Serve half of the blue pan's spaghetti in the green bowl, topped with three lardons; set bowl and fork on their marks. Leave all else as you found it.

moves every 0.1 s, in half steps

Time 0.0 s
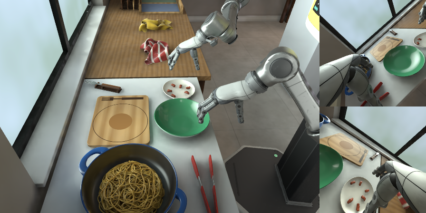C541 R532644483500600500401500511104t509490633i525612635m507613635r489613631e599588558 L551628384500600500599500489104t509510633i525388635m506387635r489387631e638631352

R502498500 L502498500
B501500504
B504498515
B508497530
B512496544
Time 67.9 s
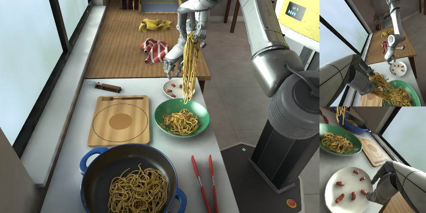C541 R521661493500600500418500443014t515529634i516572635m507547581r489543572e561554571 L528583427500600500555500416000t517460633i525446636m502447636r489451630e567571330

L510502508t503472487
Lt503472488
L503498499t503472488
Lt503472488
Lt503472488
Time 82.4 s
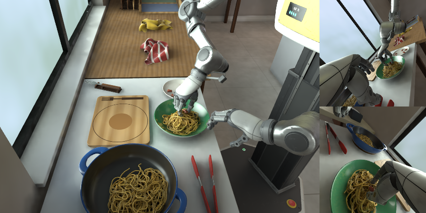C541 R529663428500600499418499442013t515530634i517570635m507547578r489543571e541598530 L554639377468590528567543440069t512492634i525406635m506406635r488406631e659596299

R502498501i499505501
R499490502t500502500m499500502
R499478502501502498500t501507499i501496499m499500500r500500499
R499470502t501509499i501493499m500500496r500500497
R501464503t501507499m500500496
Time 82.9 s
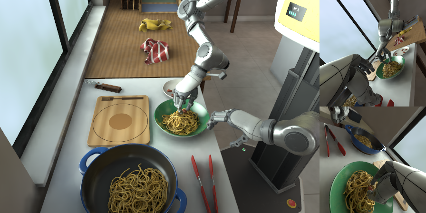C541 R529658428501600500418500443006t516536633i517568635m507547577r489543569e540597530 L554639377468590528567543440069t512492634i525406635m506406635r488406631e659596299

R502452505t499496501i499502501m500500502r500500501
R504446512500498500500t499494501i499504501m500500502e480470512
R508458542502492501500m500500502
R514478574502488501500m500500502
R518494597500486500500
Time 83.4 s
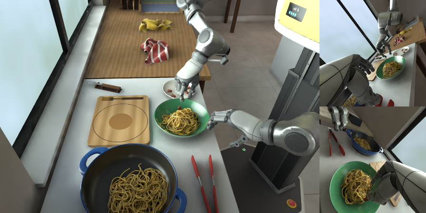C541 R531649438500600500421500438012t515531634i517571635m507547580r489543571e539588539 L554639377468590529567543440069t512492634i525406635m506406635r488406631e659596299

R520500604498486499500
R519504606501484498500e541410593
R521508602501484498500e541406582
R518520597500486500500e543418566
R518534593500488500500
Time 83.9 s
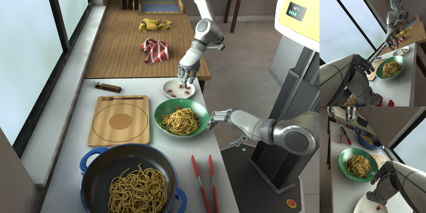C541 R535652464500600500430500428012t515531634i516571636m507547580r489543571e551567561 L554639377468590528567543440069t512492634i525406635m506406635r488406631e659596299

R514546580500492500500
R512550564501494498500
R509542544
R506526528500498500500
R504512512
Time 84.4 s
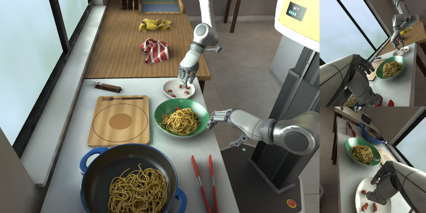C541 R537662478501600500433501426012t515531634i516571636m507547580r489543571e559562568 L554639377468591528567542440069t512492634i525406635m506406635r488406631e659596299

hold
R503500499
hold
hold
R500516500t500498500i500502500
R500532500
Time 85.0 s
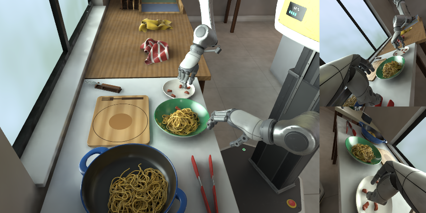C541 R537665478501600500433501425013t515530634i517572636m507547581r489543571e560563568 L554639377468591528567543440069t512492634i525406635m506406635r488406631e659596299

R502540501499500502500i500501500
R502538501
R503534499
R501526498
R500514500
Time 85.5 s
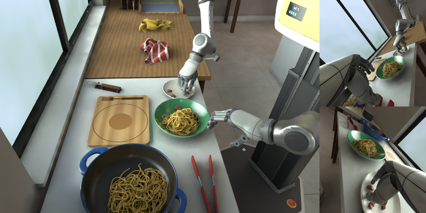C541 R537673477500600500433500425014t515529634i517572635m507547581r489543571e563571566 L554639377468591528567542440069t512492634i525406635m506406635r488406631e659596299

hold
hold
Rt501503500i500497500
Rt501505500i500496500
hold
Rt501504500i500495500
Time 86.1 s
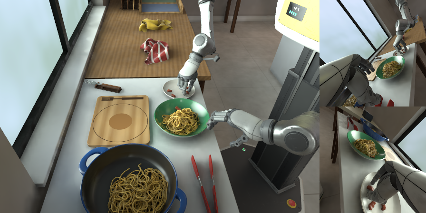C541 R537673477499600500433499425009t516533634i517570636m507547581r489543571e563572566 L554639377468591528567543440069t512492634i525406635m506406635r488406631e659596299

Rt500503500i500494500
Rt500503501i500494500
Rt501503500i501493499
Rt501504500i501492499
Rt501505500
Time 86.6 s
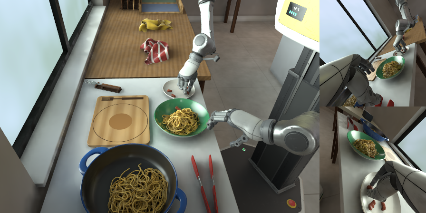C541 R537673477499600500433499425002t516537634i517564636m507547581r489543571e563572566 L554639377468591528567543440069t512492634i525406635m506406635r488406631e659596299

Rt500502499i500497499m500500499
Rt500507497i501493497m500500497r500501498
Rt500507497i501492497m500500496r500500497
R504496501t500508498r500500497
R504482501t500507499i501492498m500500497r500500497e489482502
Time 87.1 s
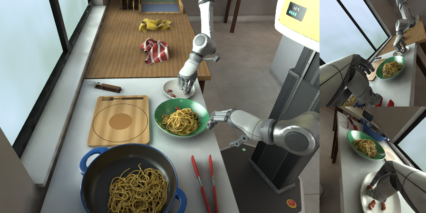C541 R537673477500600500433500425001t516538634i517563635m507547577r489544568e563571566 L554639377468591528567543440069t512492634i525406635m506406635r488406631e659596299

R501464498500502500500t500507498m500500497r500500497e483470504
R498446493500504500500t500507498m500500497r500500497
R497434480500510500500t500508498m500500497r500500497
R493420463500516500500
R487430439500526500500t500508498m500500497r500501498
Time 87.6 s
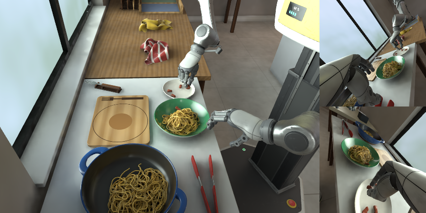C541 R536659473500600500428500430001t516538634i517563636m507548573r489544564e558564567 L554639377468591528567542440069t512492634i525406635m506406635r488406631e659596299

R479454417500536500500
R477476399500542500500t500507498m500500497r500501499e456608425
R476486394500544500500t500507498r500501499e456622402
R476488390502544501500e461626384
R475490392502544501500e469620368
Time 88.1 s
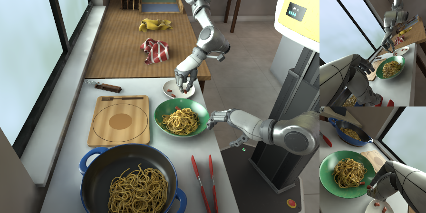C541 R530652449501600499408500460001t516538634i517563636m507548570r489545562e549588548 L554639377468591528567542440069t512492634i525406635m506406635r488406631e659596299

R476492394501540503500e473602365
R480498402501532503500e478580374
R483502421499522502500e484554397
R487504444500514500500
R493502469500508500500
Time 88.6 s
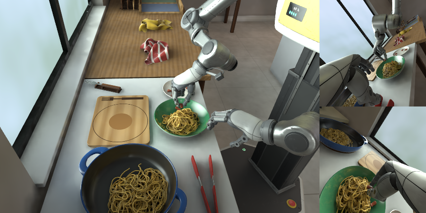C541 R524652427501600500401501484001t516538634i517563636m507548570r489545562e544607520 L554639377468590528567543440069t512492634i525406635m506406635r488406631e659596299

hold
hold
hold
R499512502499500502500
R499526502
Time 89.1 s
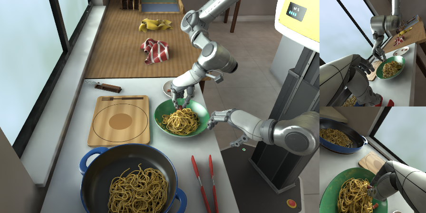C541 R524653426500600500401500486001t516538634i517563636m507548570r489545562e544608518 L554639377468590528567543440069t512492634i525406635m506406635r488406631e659596299

R501532503
R501528503
R501524503
R500522500
R500520500
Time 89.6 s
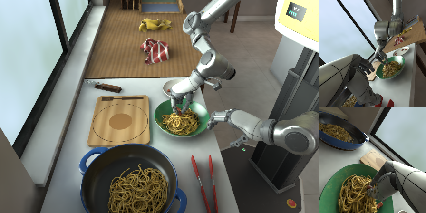C541 R524660426500600500401500486001t516538634i517563636m507548570r489545562e547610518 L554639377468590528567543440069t512492634i525406635m506406635r488406631e659596299

R502518501
R501512503
R501508503
hold
hold
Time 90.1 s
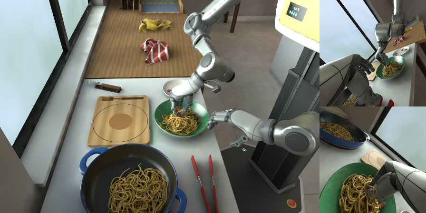C541 R524662425500600500401499486001t516538634i517563636m507548570r489545562e547610518 L554639377468590528567543440069t512492634i525406635m506406635r488406631e659596299

hold
Rt500508498
Rt500504498i501496498m500500502r500500502
Rt500498499i500503499r500499506
Rt499493500i499507500m500500506r500497508
Rt499493500i499508500r500498507
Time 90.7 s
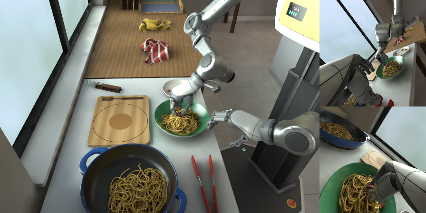C541 R524663426500600500401500486004t516536634i517564634m507548572r489544567e547610518 L554639377468590528567543440069t512492634i525406635m506406635r488406631e659596299

Rt499493501i499508501
Rt499495501i499506501m500500502
Ri499504501m500500502
R501496503m500500502e492494499
R501486503t500499500m499500502
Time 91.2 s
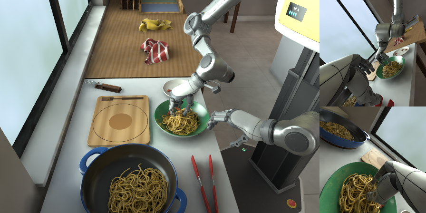C541 R524663426500600500401500486015t515529635i516573636m507548578r489543571e547610518 L554639377468590528567543440069t512492634i525406635m506406635r488406631e659596299

R501474503i500500499m499500502
R502466501t500501499i500498499
R503460503500498500500t500502500i500497500m500500502
R501450509502492501500
R498444523502484501500e473462530
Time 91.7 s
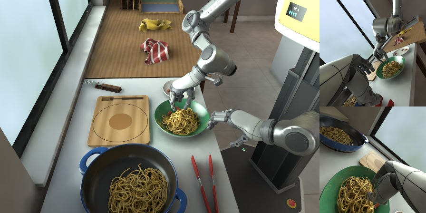C541 R524654426500600500401500483013t515530635i516572636m507547580r489543571e545608519 L554639377468590528567543440069t512492634i525406635m506406635r488406631e659596299

R492460553500464500500t500501500e474426584
R489484584501444498500e484390631
R488500603501432498500e499364647
R487502606498428499500e508350634
R488502605498426499500
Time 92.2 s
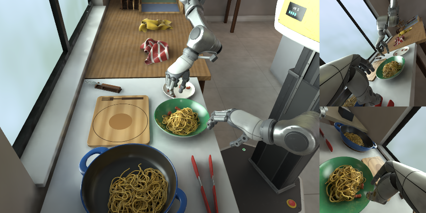C541 R521649446499600501420500440012t515531635i516571636m507547580r489543571e542580548 L554639377468590528567543440069t512492634i525406635m506406635r488406631e659596299

R488504605499426497500
R487512606499430497500
R487526606499436497500
R487542596498448499500
R489552579498462499500
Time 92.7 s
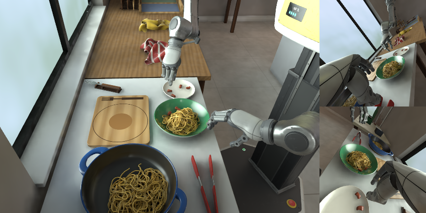C541 R517655472499600500467500406012t515531635i516571636m507547580r489543571e545551562 L554639377468590528567543440069t512492634i525406635m506406635r488406631e659596299

R495548556501474498500
R497532535501484498500
R500516517
R502504507500498500500
hold
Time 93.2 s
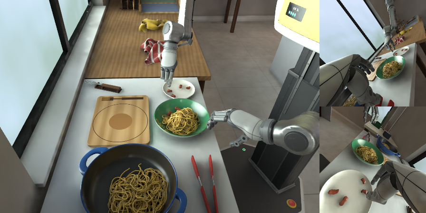C541 R516662481500600500480500402012t515531635i516571636m507547580r489543571e544551561 L554639377468591528567542440069t512492634i525406635m506406635r488406631e659596299

hold
hold
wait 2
R503498497
hold
hold
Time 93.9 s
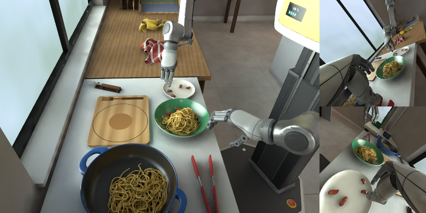C541 R516662480500600500480500402012t515531635i516571636m507547580r489543571e544551561 L554639377468591528567542440069t512492634i525406635m506406635r488406631e659596299

hold
R503516499t500498500i500502500
R504534500502500501500
R504542500
R504540500
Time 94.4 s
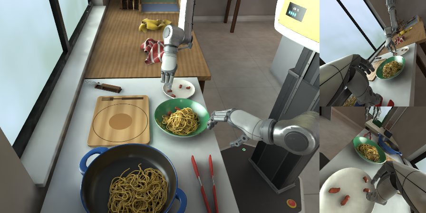C541 R516668480500600500480501402015t515529635i516572636m507548581r489543571e544556560 L554639377468591528567542440069t512492634i525406635m506406635r488406631e659596299

R504534500
R503526499
R503514499
hold
hold
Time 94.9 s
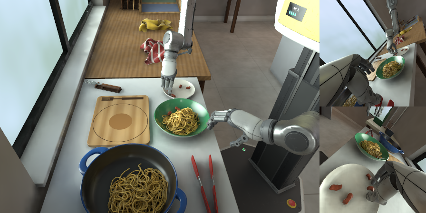C541 R517673480500600500480500402014t515529635i516572636m507548581r489543571e545561560 L554639377468591528567543440069t512492634i525406635m506406635r488406631e659596299

hold
Rt501505500i500496500
Rt501506500i500495500
Rt501506500
Rt501505500i501493500
Rt501505500i501493500
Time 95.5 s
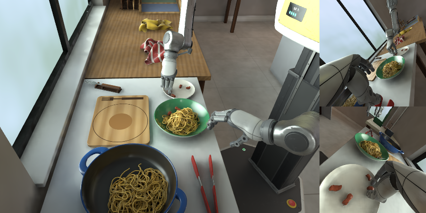C541 R516673480500600500480500402007t516535635i516569636m507547581r489543571e545561560 L554639377468590528567543440069t512492634i525406635m506406635r488406631e659596299

Rt501505500i501492500
Rt501505500i501491499
Rt501505500i501490499
Rt500504498i501491497m500500499
Rt501507497i502488496m500500496r500500497
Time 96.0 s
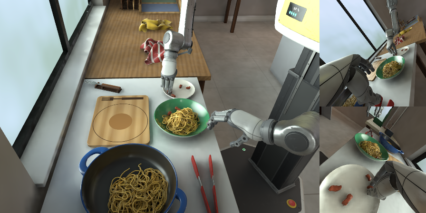C541 R516673480500600500480500402001t517539635i517565637m507547580r489543571e545561560 L554639377468590528567543440069t512492634i525406635m506406635r488406631e659596299

R503498503t501508497i502489496
R503484503t501508497i502491497m500500497r500500497
R503466499t500508498m500500497r500500497
R505448493
R508434479t501508498m500500497r500500497
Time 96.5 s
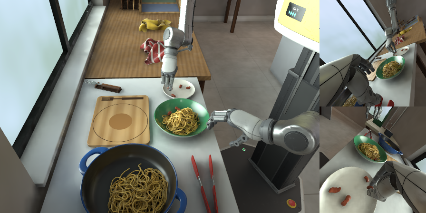C541 R517667480500600501480500402001t516538634i518563636m507548575r489543567e544556561 L554639377468591528567542440069t512492634i525406635m506406635r488406631e659596299

R512422464500502500500t501508498m500500497r500501497
R516430442500504500500
R524456417500504500500m500500497r500501498
R528480399500504500500e460538459
R528492393500506500500m500500497r500501498e458552454
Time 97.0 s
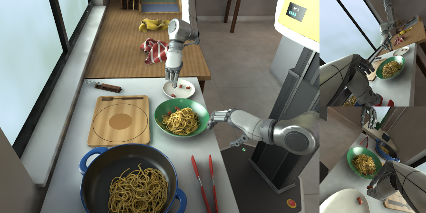C541 R521654463500600501477501403001t516538635i518563636m507548571r489544563e538552557 L554639377468591528567542440069t512492634i525406635m506406635r488406631e659596299

R528494393500506500500e460564444
R530496394498506499500e463566441
R528498399e465564435
R526506409499504502500e469564435
R522508425
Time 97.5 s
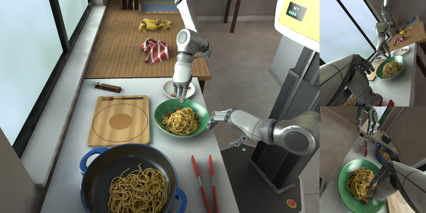C541 R528654437500600501472501404001t516538635i518563636m507548569r489545562e529568541 L554639377468591528567542440069t512492634i525406635m506406635r488406631e659596299

R516508448
R510504469
hold
R503500499
hold
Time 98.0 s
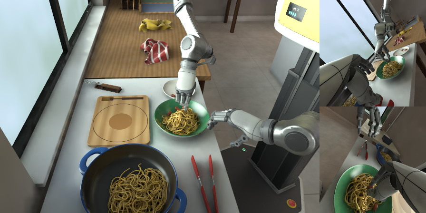C541 R530655429500600501472500404001t516538635i518563636m507548569r489545562e527574535 L554639377468590528567543440069t512492634i525406635m506406635r488406631e659596299

hold
hold
hold
R501498503
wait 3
R502512501500502500500
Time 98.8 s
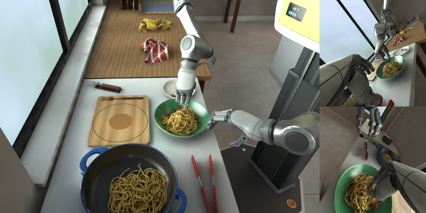C541 R530656429500600500472500404001t516538635i518563636m507548569r489545562e527574535 L554639377468591528567543440069t512492634i525406635m506406635r488406631e659596299

R501522503
R503526503
R502522501498500499500t502508498i500492498r500501500
R502522501t503508498
R502522501
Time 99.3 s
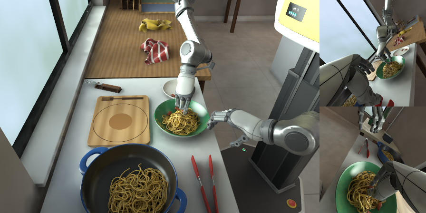C541 R530662429500600500471500404001t517539634i517564637m507548569r489546562e529578535 L554639377468591528567543440069t512492634i525406635m506406635r488406631e659596299

R502520501t501508498i502489497
R502516501
R502512501
hold
hold
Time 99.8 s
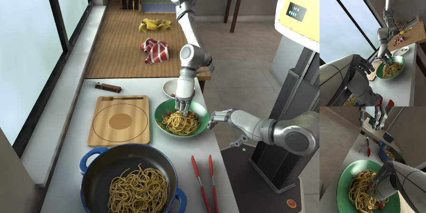C541 R530665429500600500471500404001t516538635i517563637m507548569r489546562e530581534 L554639377468590528567543440069t512492634i525406635m506406635r488406631e659596299

hold
Rt501507498i501491497m500500501r500500501
Rt500501499i500498498m500498503r500498504
Rt499495500i499505499m500499508r500497507
Rt499493499i499508499m500500505r500497508
Rt499492500i499508500m500500504r500499506
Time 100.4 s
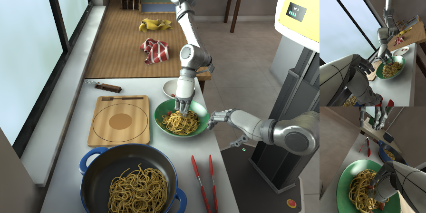C541 R530665429500600500471500404004t516535634i517565635m507547575r489543568e530581534 L554639377468590528567543440069t512492634i525406635m506406635r488406631e659596299

Rt499493500i499508500m500500502
Rt499495500i499507500m500500502r500501501
Ri499506501m500500502
R499494502m500500502
R499482502t500501500m500500502
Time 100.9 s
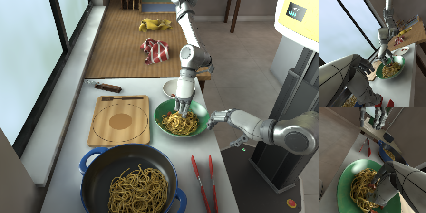C541 R530665429500600500471500404015t515528634i516572635m507547578r489544571e530581535 L554639377468590528567543440069t512492634i525406635m506406635r488406631e659596299

R500470500t501502501
R502466501i500500501
R502456501i500497500
R502444501t500501500e478458500
R502442501i500497499e478456500
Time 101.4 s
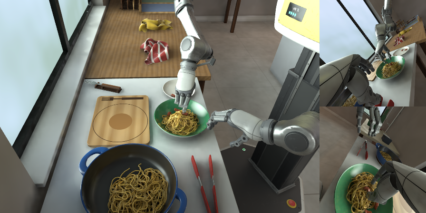C541 R530655429500600500471500404013t515530635i516572636m507547580r489544571e527574536 L554639377468590528567543440069t512492634i525406635m506406635r488406631e659596299

R502450501
R502468501
R502484501
hold
hold
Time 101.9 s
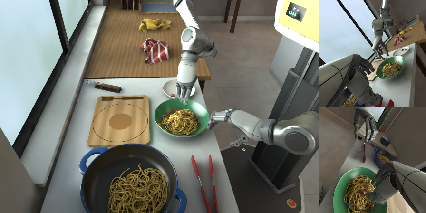C541 R530648429500600500471500404012t515531634i516571635m507547580r489544571e525569536 L554639377468590528567543440069t512492634i525406635m506406635r488406631e659596299

hold
R490502505500510500500t500499500i500501500
R474506511500522500500t499495500i500504500
R456512519500538500500i500504500
R443518525502546501500
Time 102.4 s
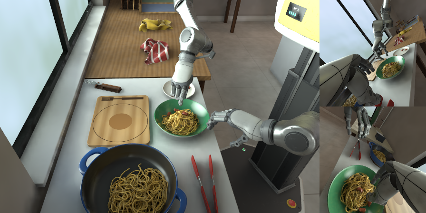C541 R524649431500600500457500410017t515527635i516574635m507547580r489544571e528571538 L554639377468590528567543440069t512492634i525406635m506406635r488406631e659596299

R445532526502542501500i500502500
R454542525499530502500
R471542519499516502500
R487532512
R496518505
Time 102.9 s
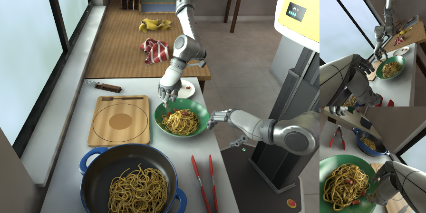C541 R514659437501600500438501422019t514526635i516576635m507547580r489544571e533578540 L554639377468591528567543440069t512492634i525406635m506406635r488406631e659596299

hold
hold
hold
R501504503500496500500t500501500i500499500
R501512503500490500500
R501518503500484500500
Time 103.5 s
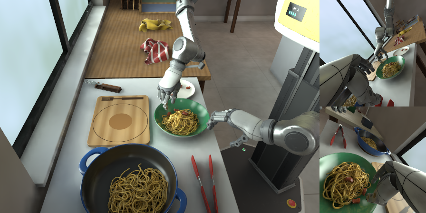C541 R514661437500600500440500420018t515526635i516575635m507547580r489544571e533578540 L554639377468591528567543440069t512492634i525406635m506406635r488406631e659596299

R502520501499482502500e491492495
R502520501499484502500
R502522501500486500500
R502524501500490500500
R502524501
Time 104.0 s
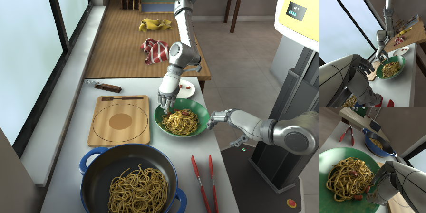C541 R514667437500600500452500412018t515526635i516575635m507547580r489544571e532578538 L554639377468591528567543440069t512492634i525406635m506406635r488406631e659596299

R502522501
R502520501
R502512501
R501510503
hold
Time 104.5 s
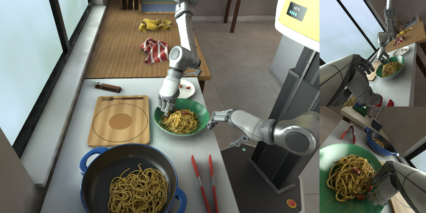C541 R514670437499600500452500412016t515528634i516575635m507547580r489544571e533581537 L555639377468590528567543440069t512492634i525406635m506406635r488406631e659596299

Rt500497500
hold
L502498501
Rt500500501i500498500
Rt500502501i500496500
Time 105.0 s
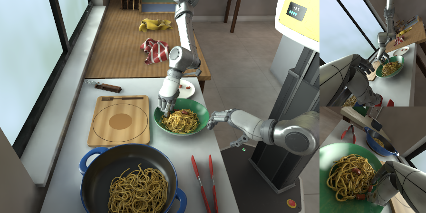C541 R514670437500600500452500412016t515528634i516575635m507547580r489544571e533581537 L554639377468590528567543440069t512492634i525406635m506406635r488406631e659596299

Ri500496500
Rt501503500i500495500
Rt501503500i500495500
Ri500495500
Rt500501500i500497499
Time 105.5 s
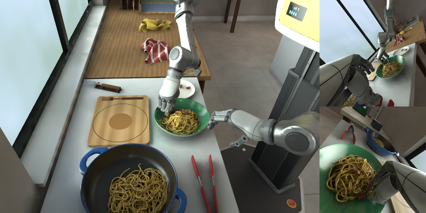C541 R514670437500600500452500412009t516533634i516570636m507547580r489544571e533581537 L555639377468590528567543440069t512492634i525406635m506406635r488406631e659596299

Rt500506499i501492498m500500498r500500498
R499500504t500507499i501491498m500500496r500500497
R499488504t500506499r500500497
R499472504t500506499m500500497r500500497
R502456501t500506498i501493498m500500497r500500497
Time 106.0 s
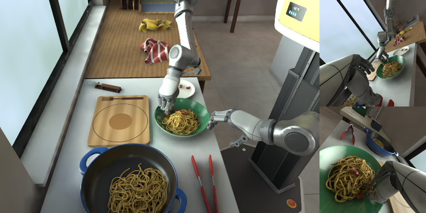C541 R514668437500600500452500412008t516533634i516568636m507547576r489544568e532579538 L554639377468591528567543440069t512492634i525406635m506406635r488406631e659596299

R505446498500506500500t500504499i500495499m500500497r500500497
R507442492500520500500m500500497r500501498
R510448485500538500500i501496499m500500499e500510494
R515470478500552500500e509544478
R518490475500562500500e517572462
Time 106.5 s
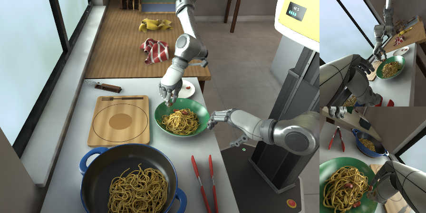C541 R516656434500600500433500426009t515532634i517568636m507547573r489545565e532579538 L554639377468591528567543440069t512492634i525406635m506406635r488406631e659596299

R516500474500566500500t501507498i501495498e522586448
R516500474500566500500t501508498i501493498e524586438
R519500473502566501500m500500499r500501499e526586428
R518498475501564503500t501508498i501492498m500501498r500501498e526580422
R518500477501558503500t501508498
